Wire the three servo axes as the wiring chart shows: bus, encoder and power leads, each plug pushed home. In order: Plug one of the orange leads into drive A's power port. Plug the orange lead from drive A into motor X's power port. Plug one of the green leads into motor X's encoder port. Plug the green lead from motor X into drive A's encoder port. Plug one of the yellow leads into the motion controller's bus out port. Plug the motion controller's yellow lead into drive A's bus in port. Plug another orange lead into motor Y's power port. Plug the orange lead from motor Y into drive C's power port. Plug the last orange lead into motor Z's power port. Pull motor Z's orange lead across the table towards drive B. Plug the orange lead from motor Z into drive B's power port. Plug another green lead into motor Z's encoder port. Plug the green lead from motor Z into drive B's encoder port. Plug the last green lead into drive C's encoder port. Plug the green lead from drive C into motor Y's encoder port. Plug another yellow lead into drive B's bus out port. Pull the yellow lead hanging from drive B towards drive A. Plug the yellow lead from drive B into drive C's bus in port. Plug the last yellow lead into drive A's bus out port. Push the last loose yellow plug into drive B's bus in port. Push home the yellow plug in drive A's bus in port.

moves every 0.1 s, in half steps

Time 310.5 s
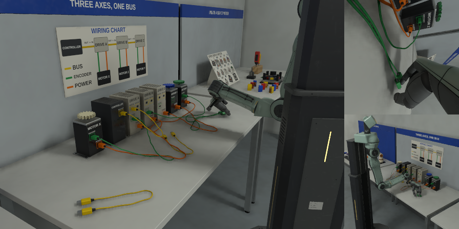C519 R577622627563573526463499593016t520530649i520579649m508552589r487548579e620587530

R488508504i500503500
R488500498i500501500
R489500494
R493500495i500499500
hold
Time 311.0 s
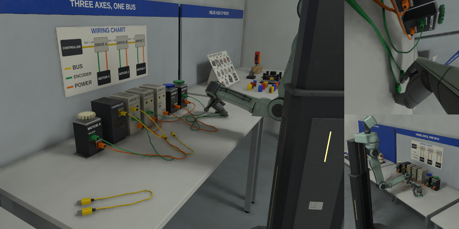C519 R574624626563573525463500593019t519530649i520584650m508552589r487548579e618586531

R501500498i500498500
hold
hold
hold
R496500501500512500500t500501500i500498500
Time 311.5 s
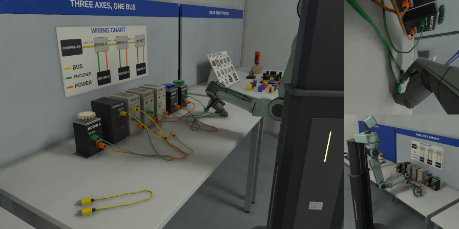C519 R574624626563573525463500593018t519530649i520582650m508552589r487548579e619586531

R491500501500522500500t500505500i500495500
R491500501500516500500i501494500
Rt500504500i501494500
Rt500504500i501494500
Rt500504500i501493500
